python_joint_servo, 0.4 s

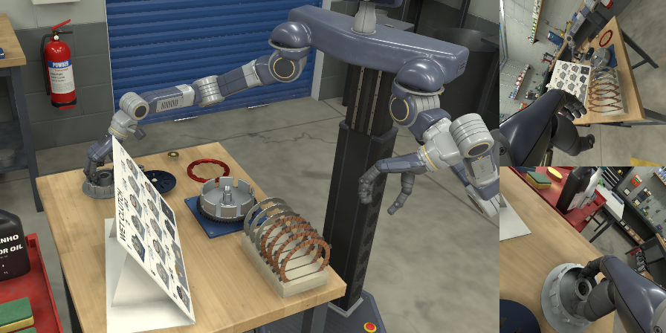R joints 65 61 -69 66 49 -59 12, 585 -486 30, 0 0 -100, 96 -28 0, 37, tips 15 21 124, 24 73 126, 6 73 125, -10 40 66, -21 39 59. L joints 70 71 -42 93 104 -103 -67, 440 321 272, 37 -4 -93, -10 99 -8, 40, tips 15 -19 124, 21 -74 126, 4 -75 125, -12 -75 122, -28 -77 109. Torso joints 630. Base. Camera 1387 705 950, -67 -53 -53, -65 76 5
right.servo_j([1.136, 1.070, -1.206, 1.150, 0.847, -1.027, 0.202])
right.gripper.move(0.037)
right.move_thumb(0.015, 0.021, 0.124)
right.move_index(0.024, 0.073, 0.126)
right.move_middle(0.006, 0.073, 0.125)
right.move_ring(-0.010, 0.040, 0.066)
right.move_little(-0.021, 0.039, 0.059)
left.servo_j([1.223, 1.240, -0.733, 1.625, 1.813, -1.792, -1.165])
left.gripper.move(0.040)
left.move_thumb(0.015, -0.019, 0.124)
left.move_index(0.021, -0.074, 0.126)
left.move_middle(0.004, -0.075, 0.125)
left.move_ring(-0.012, -0.075, 0.122)
left.move_little(-0.028, -0.077, 0.109)
torso.move(0.630)
base.move(0.000, 0.000, 0.000)

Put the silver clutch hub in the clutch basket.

right.servo_j([1.134, 1.067, -1.207, 1.145, 0.845, -1.023, 0.202])
right.gripper.move(0.028)
right.move_thumb(0.016, 0.032, 0.122)
right.move_index(0.023, 0.068, 0.124)
right.move_middle(0.006, 0.068, 0.124)
right.move_ring(-0.010, 0.040, 0.065)
left.servo_j([1.222, 1.240, -0.733, 1.624, 1.812, -1.791, -1.165])
left.move_thumb(0.015, -0.020, 0.124)
left.move_middle(0.004, -0.074, 0.125)
